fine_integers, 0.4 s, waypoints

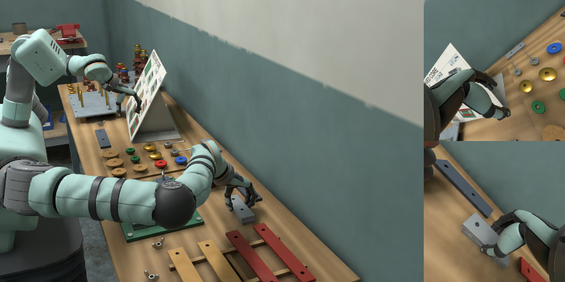R 639 -159 820, 2 0 -100, 100 -1 2, 34, tips 13 14 104, 18 60 105, 3 61 105. L 454 365 951, 0 0 -100, -97 -25 0, 53, tips 13 -6 104, 18 -72 105, 4 -72 105. Base. Camera 170 -1143 1493, 34 85 -40, 93 -37 -2
63860,-15854,82041,22168,22036,251,3363,1306,1423,10445,1803,6023,10505,299,6068,10481,45433,36455,95122,-24804,19269,-48,5328,1294,-612,10450,1822,-7211,10521,363,-7190,10491,0,0,0

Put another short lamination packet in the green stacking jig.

63318,-15340,85466,20832,23219,234,1897,1497,3976,9741,1731,4259,10002,334,5134,10193,45457,36452,95111,-24802,19266,-46,5371,1304,-582,10450,1818,-7146,10522,366,-7207,10493,2,0,0
